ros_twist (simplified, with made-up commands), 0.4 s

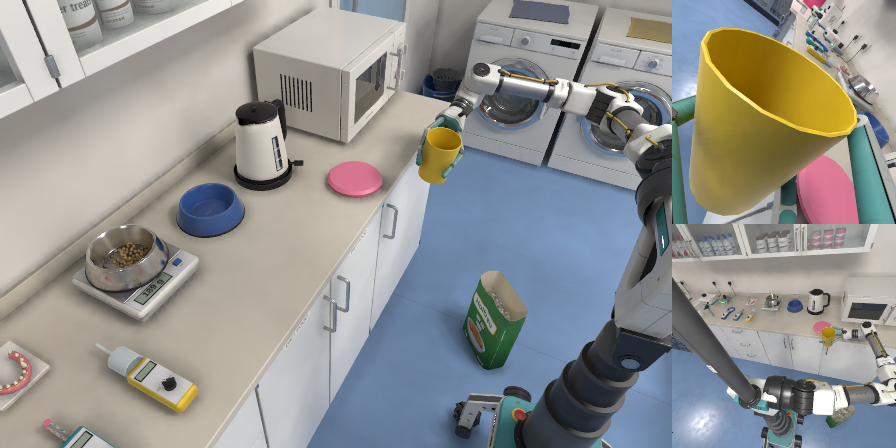R 558 -298 1044, 21 91 -35, 98 -19 11, 47, tips 0 -69 201, 11 6 199, 0 7 198. Base. Camera 367 770 1798, 28 -68 -68, -92 -39 1

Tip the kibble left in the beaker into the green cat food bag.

twist: {linear: {x: -0.109, y: -0.118, z: -0.160}, angular: {x: -0.45, y: -0.19, z: 0.50}}
gripper: {position: 0.031}
thumb: {thumb_x: 0.000, thumb_y: 0.000, thumb_z: 0.000}
index: {index_x: 0.000, index_y: 0.000, index_z: 0.000}
middle: {middle_x: 0.000, middle_y: 0.000, middle_z: 0.000}
cmd_vel: {linear: {x: 0.000, y: 0.000}, angular: {z: 0.000}}
